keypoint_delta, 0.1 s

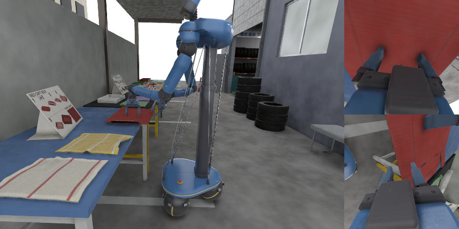R -154 415 1612, -65 76 2, -76 -65 2, 50. L -327 417 1529, 0 100 0, 100 0 -3, 94. Base. Camera 1232, 1 26 97, 100 -3 0

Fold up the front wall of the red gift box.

R486505494500500499500501499 L499512499507499499498501500 B500500500
